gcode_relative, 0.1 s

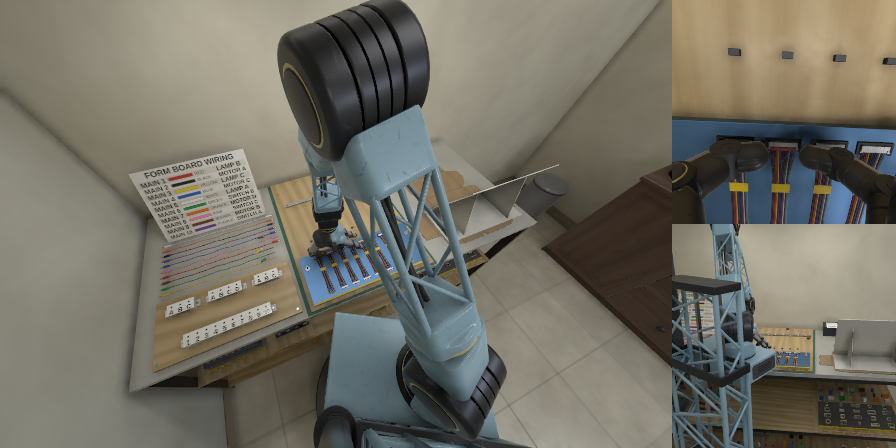R 450 290 32, 1 -1 -100, 49 -87 1, 27, tips 0 -26 157, 30 123 159, 0 24 160, -30 123 158. Base. Head 7 54. Camera 13 212 828, 59 7 -81, 12 -99 0

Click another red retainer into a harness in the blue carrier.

G91 G1 X3.4 Y-6.4 Z1.4 A-1.2 B-0.6 C0.0 S27.2
M100 (index) 0.0 1.6 -0.8
